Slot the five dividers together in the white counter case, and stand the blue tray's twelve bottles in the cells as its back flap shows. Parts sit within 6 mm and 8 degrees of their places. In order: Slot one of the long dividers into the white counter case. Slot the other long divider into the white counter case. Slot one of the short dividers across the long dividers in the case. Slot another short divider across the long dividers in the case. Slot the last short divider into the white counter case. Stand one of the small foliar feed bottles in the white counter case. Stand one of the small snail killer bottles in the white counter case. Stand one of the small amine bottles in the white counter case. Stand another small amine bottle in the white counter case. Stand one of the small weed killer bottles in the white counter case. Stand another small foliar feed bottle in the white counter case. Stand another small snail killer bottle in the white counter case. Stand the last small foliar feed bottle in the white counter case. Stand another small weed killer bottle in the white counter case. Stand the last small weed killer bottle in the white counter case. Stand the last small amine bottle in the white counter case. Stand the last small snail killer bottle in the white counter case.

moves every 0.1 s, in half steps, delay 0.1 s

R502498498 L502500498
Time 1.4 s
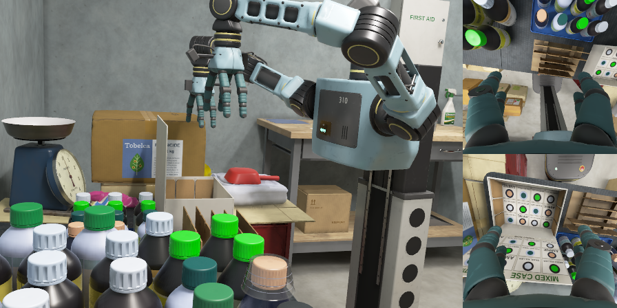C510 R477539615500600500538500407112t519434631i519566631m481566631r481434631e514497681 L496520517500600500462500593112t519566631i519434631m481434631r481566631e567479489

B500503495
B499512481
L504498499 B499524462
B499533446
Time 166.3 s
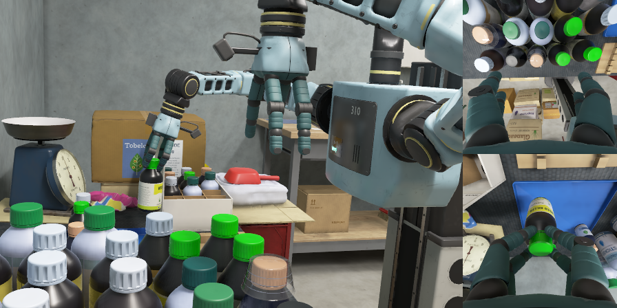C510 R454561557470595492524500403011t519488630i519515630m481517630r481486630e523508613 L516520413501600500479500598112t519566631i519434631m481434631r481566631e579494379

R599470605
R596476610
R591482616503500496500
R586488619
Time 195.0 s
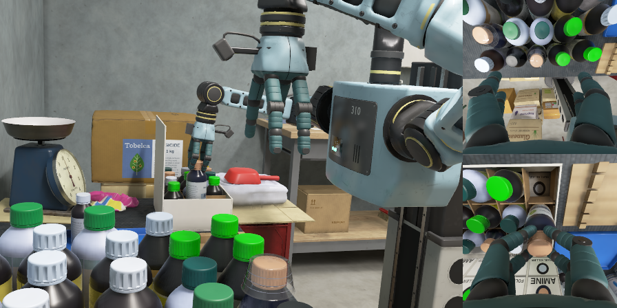C510 R477573601487599497524500403009t520488630i519513630m481513630r481487630e557529626 L516520414500600500479500598112t519566631i519434631m481434631r481566631e578494379

R504576499
R504560499
R502538498
R502522498t499506498i500490496m500491497r500509497
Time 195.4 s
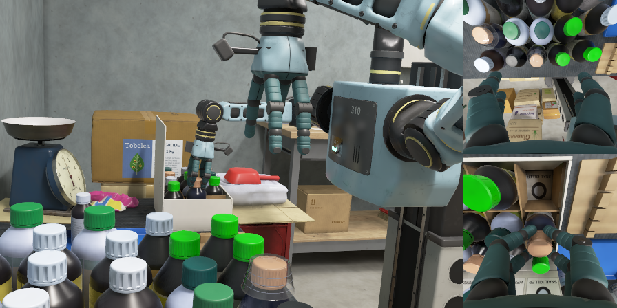C510 R478586601487599497524500403009t520488630i519513630m481513630r481487630e558529626 L516520414500600500479501598112t519566631i519434631m481434631r481566631e578494379

R502510498t500502499i500496499m500497499r500503499
R502504498t500499500i500501500m500501500r500499500
Rt500497500i500503500m500503500r500497500
R502502500t500495500i500505500m500505500r500495500
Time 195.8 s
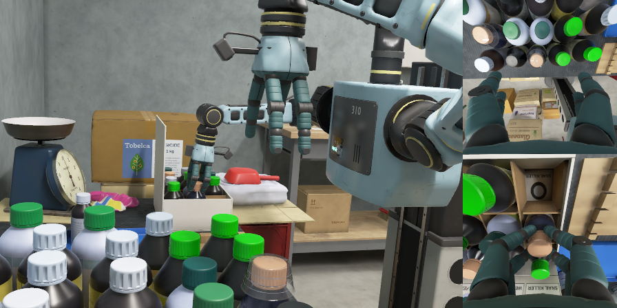C510 R478588600487599497524500403011t520487630i519514630m481514630r481486630e558529626 L516520413500600500479500598112t519566631i519434631m481434631r481566631e578494379

Rt499489500i500510500m500510500r500490500
Rt499488501i500510501m500511501r500489501
Rt499494501i500506501m500507501r500494501
Rm500502501r500499501
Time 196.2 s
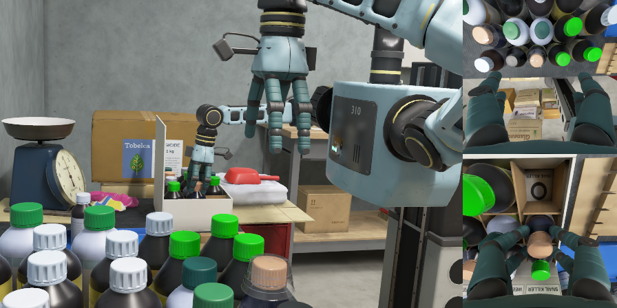C510 R478588601487599497524500403032t519476631i519523631m481523630r481476631e558529626 L516520414500600500479500598112t519566631i519434631m481434631r481566631e578494379

R502486500
R502466500r500501500
R501448494
R499436484e488504498
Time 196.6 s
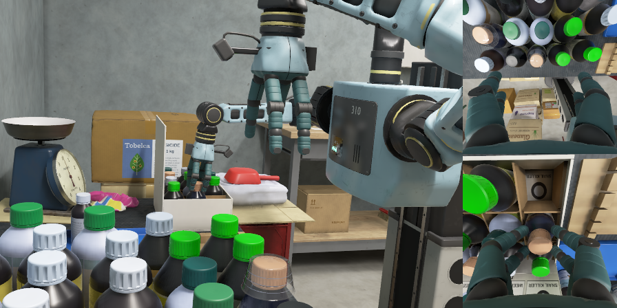C510 R478585601487599497524500403033t519476631i519524631m481524631r481476631e558529626 L516520414500600500479500598112t519566631i519434631m481434631r481566631e578494379

R492438458500498502500e474496498
R484446425499500504500
R472460394499500506500
R463472377497500506500
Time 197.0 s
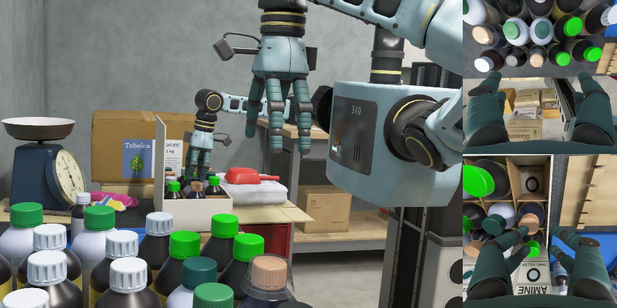C510 R476576593486599497524501403033t519476631i519524631m481524631r481476631e555528626 L516520414500600500479501598112t519566631i519434631m481434631r481566631e578494379

R451482373497500508500
R436492379497500508500
R418500394496500510500
R396506413494498509500
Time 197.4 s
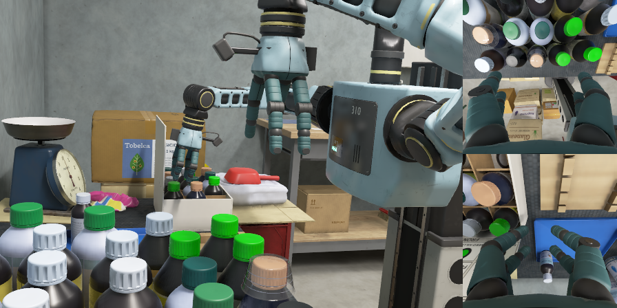C510 R467573573482598497524501403033t519476631i519524631m481524631r481476631e540519623 L516520413500600500479501598112t519566631i519434631m481434631r481566631e578494379

R381510433494498511500e395450435
R371512447496500512500
R365510458496500512500
R362508464496500512500
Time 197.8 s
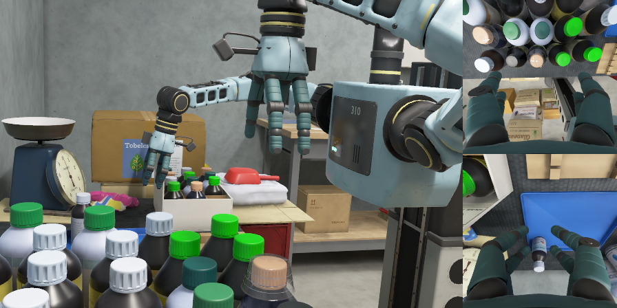C510 R447575562478597494524500403033t519476631i519524631m481524631r481476631e522510613 L516520413500600500479501598112t519566631i519434631m481434631r481566631e578494379

R361508468496500512500
R361506468498500512500
R369508471498500510500e424518393
R382508475499500508500e434522390
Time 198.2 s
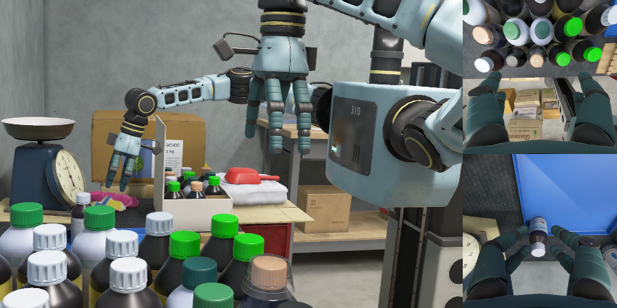C510 R425576556474596493525500403033t519476631i519524631m481524631r481476631e508509598 L516520413500600500479501598112t519566631i519434631m481434631r481566631e579494379

R404506481
R431506487
R459504493
R480504499
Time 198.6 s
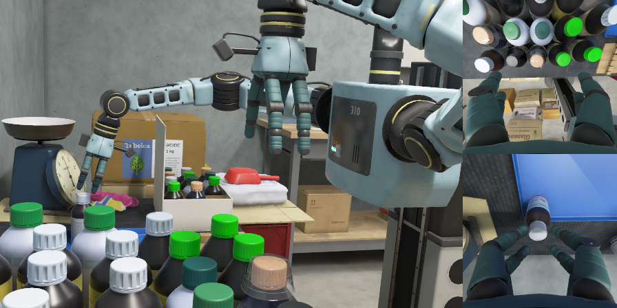C510 R409577552472596492525499403033t519476631i519524631m481524631r481476631e498513582 L516520413500600500479500598112t519566631i519434631m481434631r481566631e579494379

hold
hold
hold
R502498502500500502500
hold
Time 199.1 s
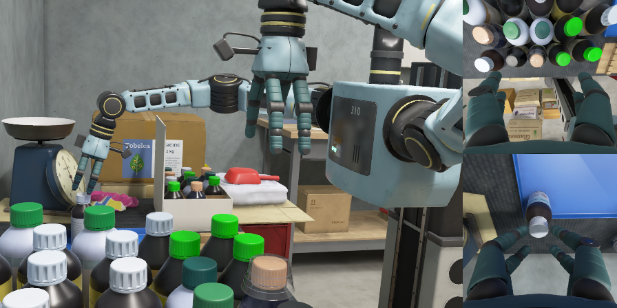C510 R407578552471595492525500403033t519476631i519524631m481524631r481476631e497515578 L516520413500600500479500598112t519566631i519434631m481434631r481566631e579494379

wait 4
R504500501
R504500503
hold
hold
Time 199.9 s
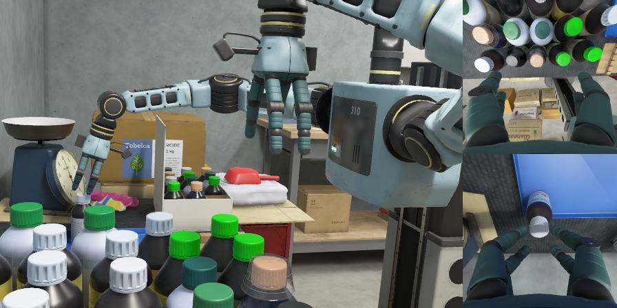C510 R407578553470595492525500403033t519476631i519524631m481524631r481476631e497515579 L516520413500600500479500598112t519566631i519434631m481434631r481566631e579494379

hold
R504512503
R506526503t500505500i500494500m500495500r500505500
R506540503
R504546501t500505500i500494500m500495500r500505500
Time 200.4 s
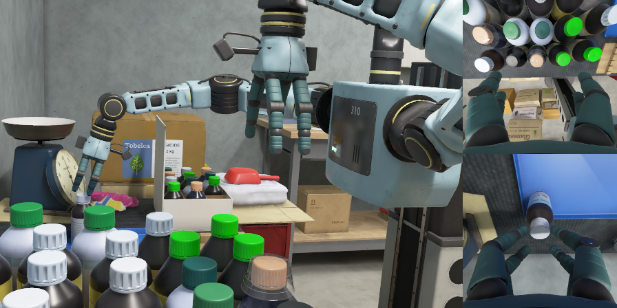C510 R408580553470595492525500403031t519477631i519523631m481523631r481477631e497515579 L516520413500600500479500598112t519566631i519434631m481434631r481566631e579494379

R502540500t500505500i500494500m500495500r500505500
R502530500t500505500i500494500m500495500r500505500
R504516501t500505500i500497500m500500499r500502500
Rt500501499i500496498m500496498r500504498
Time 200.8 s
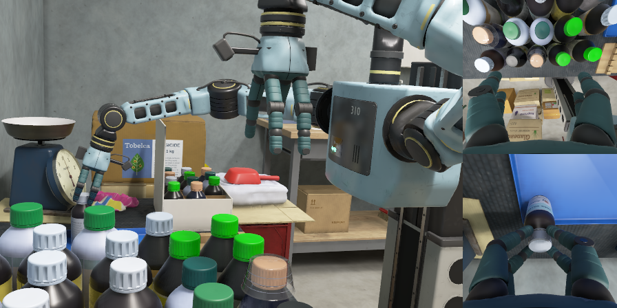C510 R408586553470595492525500403018t519483631i519517632m481518631r481482631e497519578 L516520413500600500479500598112t519566631i519434631m481434631r481566631e579494379

Rt500504498i500490496m500490496r500510496
Rt500505497i500488495m500487495r500512495
Ri500490496m500489497r500511496
hold
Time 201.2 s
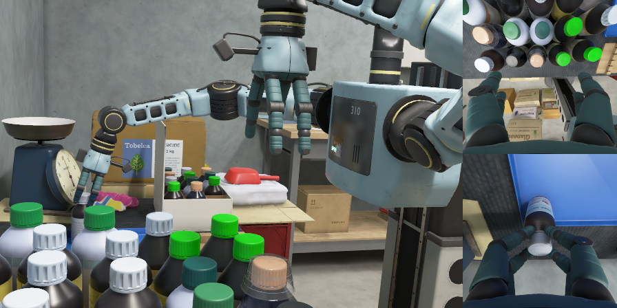C510 R408587553470595492525500403012t519486630i519514630m481515630r481484630e497519578 L516520413500600500479500598112t519566631i519434631m481434631r481566631e579494379

Rt499504499m500491497
Rr500511496
hold
hold
R502478502
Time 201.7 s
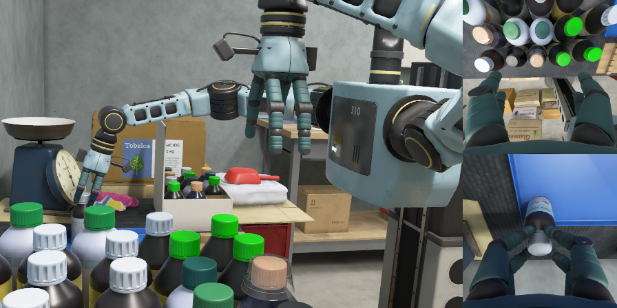C510 R408587553471595492525500403012t519486630i519514630m481515630r481484630e497519578 L516520413500600500479500598112t519566631i519434631m481434631r481566631e579494379

R502456502
R508430501
R520416501t500506498i500489496m500489496r500514495e514450525
R548410504t500507497i500487495m500487495r500515494e526442553
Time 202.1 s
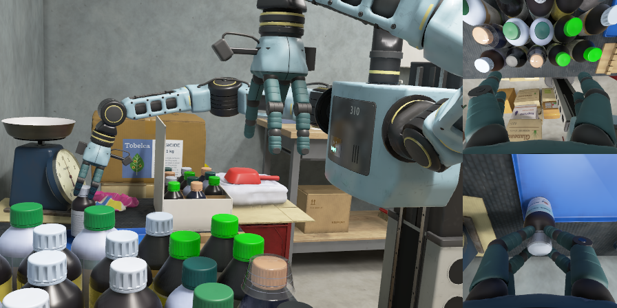C510 R408581553470595492524500403012t519486630i519513630m481515630r481484630e497517579 L516520413501600500479500598112t519566631i519434631m481434631r481566631e579494379

R578412508t500508497r500516494e542440578
R605424515i500486494r500515494e560448597
R620434519
R630446525500500498500
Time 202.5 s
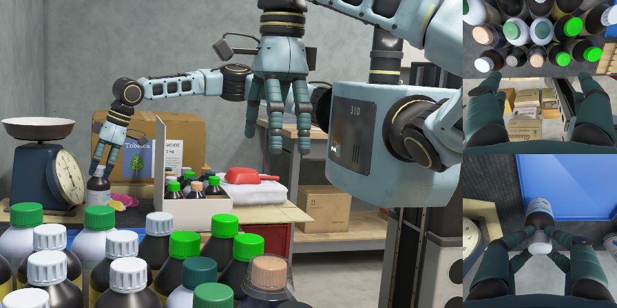C510 R420567555470595492524500403011t519486630i519514630m481514630r481485630e503507591 L516520413501600500479500598112t519566631i519434631m481434631r481566631e579494379

R633454529
R634460533
R634466537
R635472544
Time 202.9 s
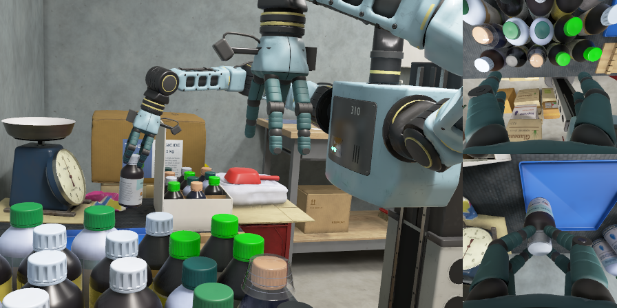C510 R441560560469595493524500403011t519486630i519513630m481514630r481485630e517505608 L516520413501600500479500598112t519566631i519434631m481434631r481566631e579494379

R634478548501500496500
R631482553
R628486559
R625490566
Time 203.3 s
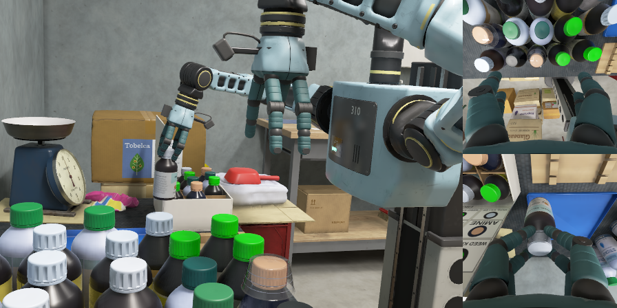C510 R462557568470595493524500403011t519487630i519513630m481514630r481485630e534513620 L516520414501600500479500598112t519566631i519434631m481434631r481566631e579494379

R622494574e616594524
R614498583e620600511
R605502590e616600496
R594508600e618578486
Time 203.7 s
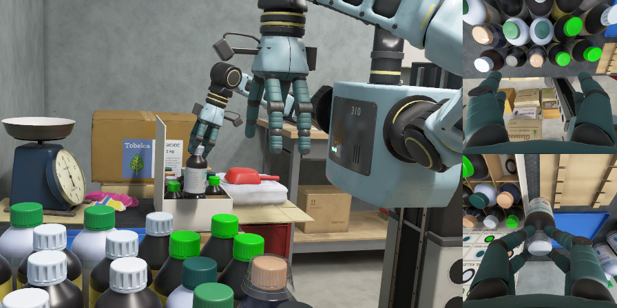C510 R481556580470595493524500403011t519487630i519513630m481514630r481485630e554528625 L516520414501600500479500598112t519566631i519434631m481434631r481566631e578494379

R578514608e614550482
R560518607e602522482
R543518598
R528516577
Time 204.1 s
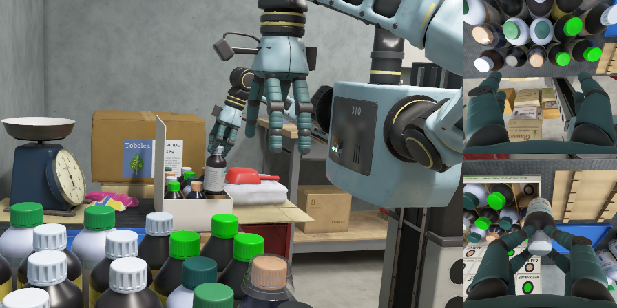C510 R493558597471595492525500403011t519487630i519513630m481514630r481485630e573539623 L516520414500600500479500598112t519566631i519434631m481434631r481566631e578494379

R516512553
R509508530
hold
hold
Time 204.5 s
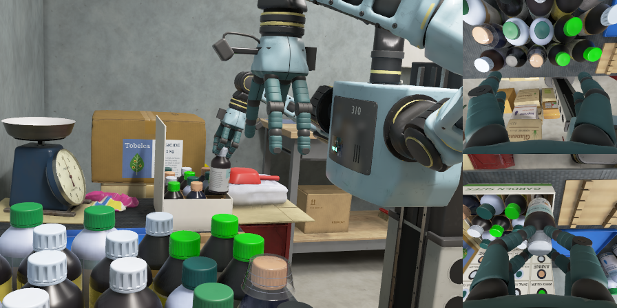C510 R495561605471595492525500403011t519487630i519513630m481514630r481485630e580540621 L516520414501600500479500598112t519566631i519434631m481434631r481566631e578494379

hold
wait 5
R500496498
hold
hold
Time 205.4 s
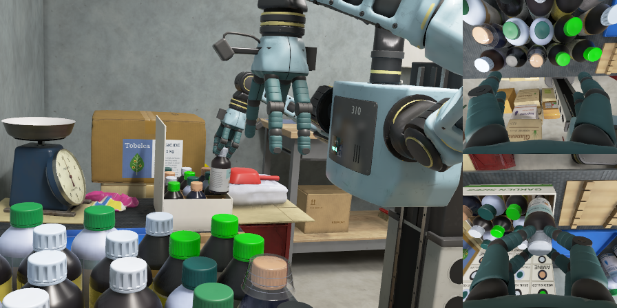C510 R495561606471596493524500403011t519487630i519513630m481514630r481485630e580540621 L516520414500600500479501598112t519566631i519434631m481434631r481566631e578494379

hold
hold
R501508496501500496500
R497520495501500494500
R495532495503500494500
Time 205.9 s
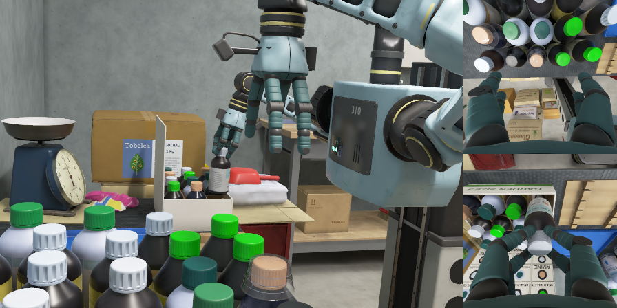C510 R495561605472596493524500403011t519487630i519513630m481514630r481485630e580540621 L516520414500600500479501598112t519566631i519434631m481434631r481566631e578494379

R497540495e502502498
R500554498e513508494
R504568499500500500500e520512491
R504580499e522508491
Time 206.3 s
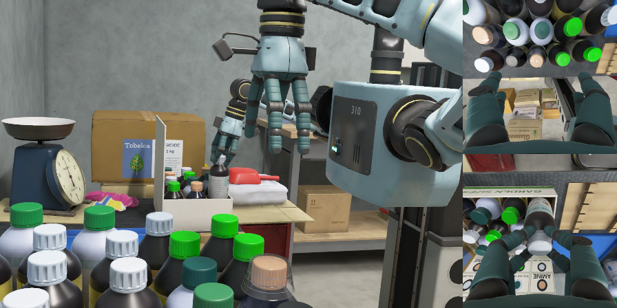C510 R494568605474596494524501403011t519487630i519513630m481514630r481485630e580539621 L516520414501600500479501598112t519566631i519434631m481434631r481566631e578494379

R504584499e520508491
R502576498e515506492
R502560498
R504538499
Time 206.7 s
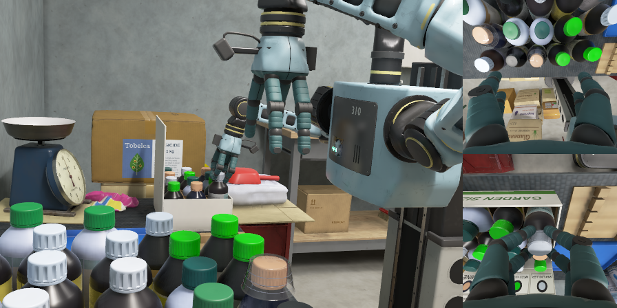C510 R494581605475597494524500403011t519487630i519513630m481514630r481485630e583541620 L516520414500600500479500598112t519566631i519434631m481434631r481566631e578494379

R504522499t499505498i501489495m501491496r501511495
R504510499t500502500i500496499m500497499r500504499
R502504498t500499500i500501500m500501500r500499500
Rt500497500i500503500m500503500r500497500
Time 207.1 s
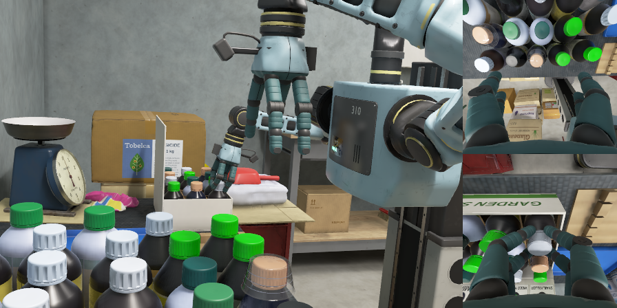C510 R494587605474596494524500403011t519486630i519514630m481514630r481485630e584541619 L516520414500600500479501598112t519566631i519434631m481434631r481566631e578494379

Rt500495500i500505500m500505500r500495500
R502500500t499491500i500510500m500509500r500492500
Rt499490500r500492500
Rt499495501i500505501m500505501r500496501
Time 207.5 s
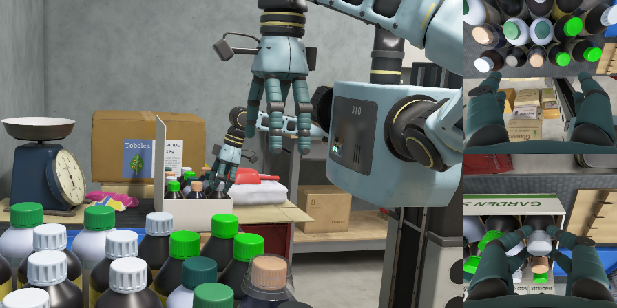C510 R494587605474596494524500403022t519481630i519519631m481519630r481480631e584541619 L516520413500600500479500598112t519566631i519434631m481434631r481566631e578494379

Rt500499501i500502500
R502488500
R502468500
R503440505e493500503
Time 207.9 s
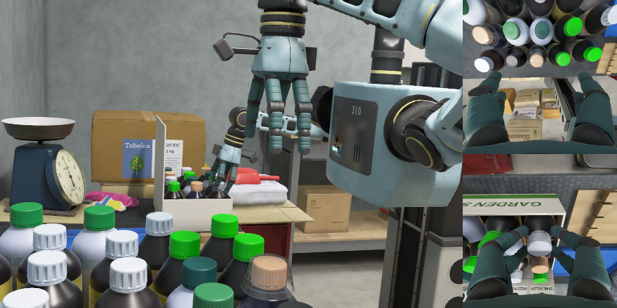C510 R494587605474596494524500403032t519476631i519524631m481524631r481476631e584541619 L516520413500600500479500598112t519566631i519434631m481434631r481566631e578494379

R509414509e491500503
R516396525t500488500i500511500m500511500r500489500e491500503
R526388543e496498501
R532394554t500491500e499486504
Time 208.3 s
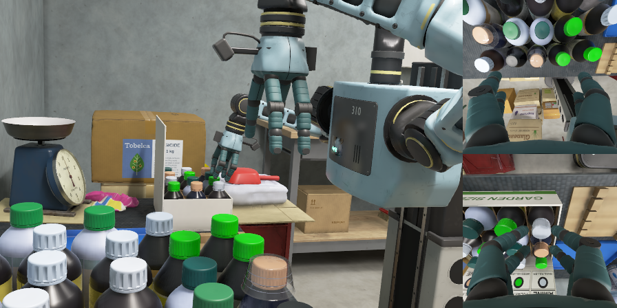C510 R495575606474596494524500403037t519473631i519526631m481526631r481474632e583541620 L516520413500600500479500598112t519566631i519434631m481434631r481566631e578494379

R534406554e507472505
R529426547i500502500e513464506
R523446536e509462506
R517466523m500501500e508472503
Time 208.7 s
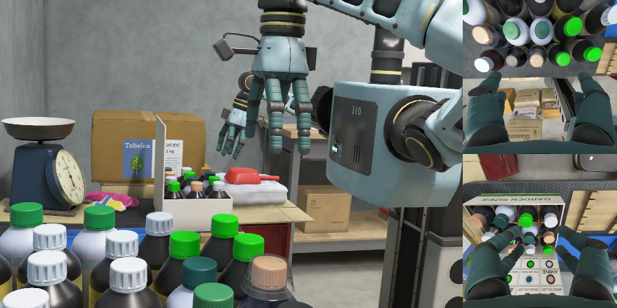C510 R500559615474596494524500403054t519465631i519535631m481535631r481465631e584537620 L516520414500600500479500598112t519566631i519434631m481434631r481566631e578494379

hold
hold
hold
hold
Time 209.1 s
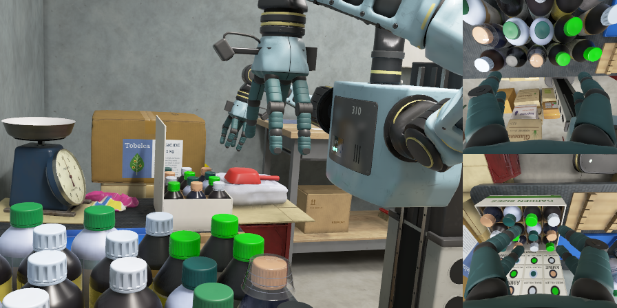C510 R502555618474596494524500403054t519465631i519535631m481535631r481465631e585534621 L516520413500600500479500598112t519566631i519434631m481434631r481566631e578494379

hold
hold
hold
hold
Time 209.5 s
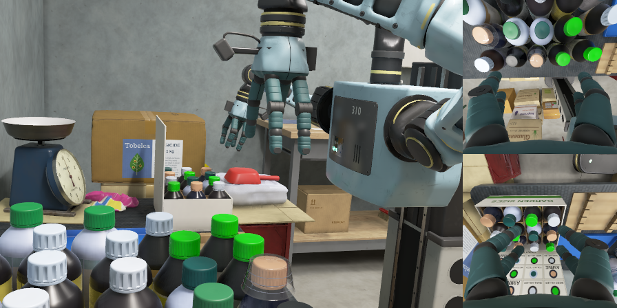C510 R502555618474596494524500403054t519465631i519535631m481535631r481465631e585534621 L516520414500600500479500598112t519566631i519434631m481434631r481566631e578494379

hold
hold
hold
hold
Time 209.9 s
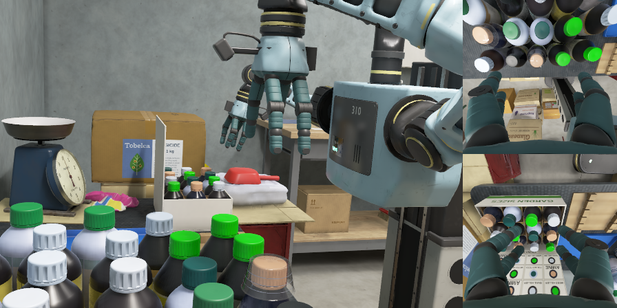C510 R502555618475597494524500403054t519465631i519535631m481535631r481465631e585534621 L516520414500600500479500598112t519566631i519434631m481434631r481566631e578494379

done
